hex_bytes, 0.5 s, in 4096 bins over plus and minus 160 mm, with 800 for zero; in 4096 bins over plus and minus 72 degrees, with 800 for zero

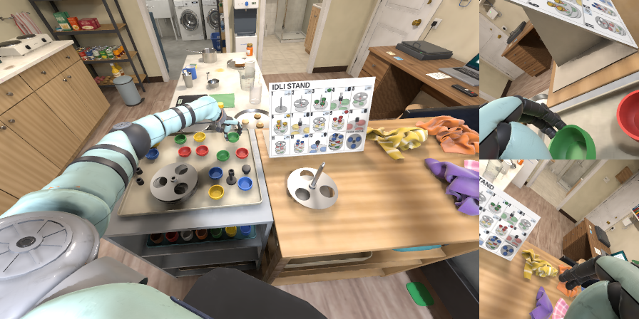R 476 47 125, 0 100 0, 37 0 93, 81, tips 13 -10 103, 18 89 104, 3 89 105. L -42 519 606, 0 100 0, -79 0 -61, 49, tips 13 -9 104, 20 -71 106, 5 -71 105. Base. Head 22 45. Camera 577, -2 75 67, 100 2 0

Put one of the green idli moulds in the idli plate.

7FF7FF800800800800000800800800800800800800800800CE668D5F380280A8EC94C800800800800800800800800800800800800800800
